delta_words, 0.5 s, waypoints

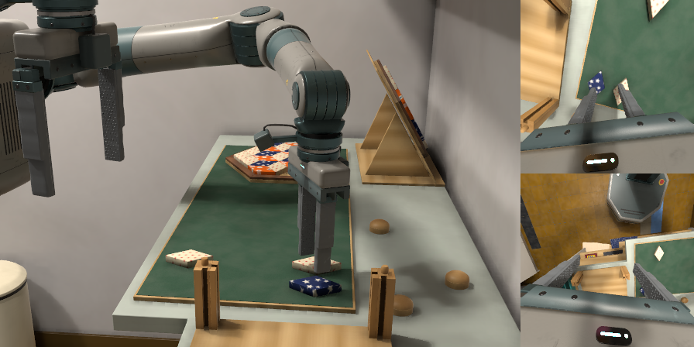R -216 237 722, 0 100 0, 37 0 93, 128. L 85 445 903, -1 100 1, -32 -1 95, 52. Base. Camera 500, 0 32 95, 100 0 0

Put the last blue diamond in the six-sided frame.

R right 0 tipaway 0 L down 2 near 29 ccw 3 tipright 1
